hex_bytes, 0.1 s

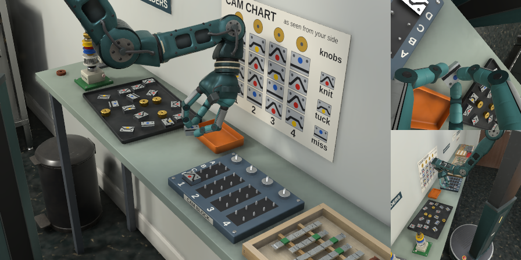R -12 628 1107, -54 84 -2, -59 -37 71, 19, tips 0 -22 152, 9 5 148, -19 11 152. Base. Camera 729, -1 50 87, 100 1 0

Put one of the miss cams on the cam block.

84F6F87DE75976C9A0F87800800800800800800800800800800800800
